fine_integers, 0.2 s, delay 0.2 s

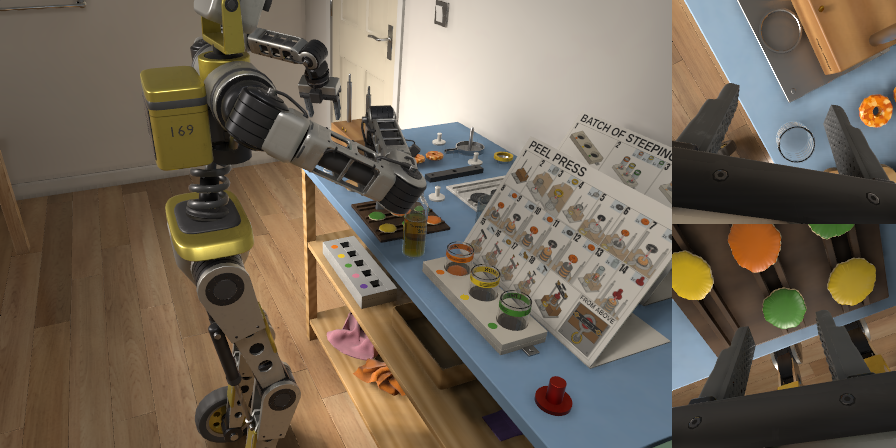R 388 -9 66, 0 0 -100, -19 -98 0, 52. L 383 367 170, 26 32 -91, 78 -62 0, 72. Base. Camera -163 -1164 716, 31 81 -49, 93 -35 0
38783,-879,6565,31245,-2988,-12,5227,38308,36674,16960,-26157,-12659,-5622,7213,0,0,0

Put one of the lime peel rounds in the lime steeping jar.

39015,-1028,3278,31235,-2988,-24,5227,38312,36674,16962,-26160,-12661,-5619,7213,-1,0,3
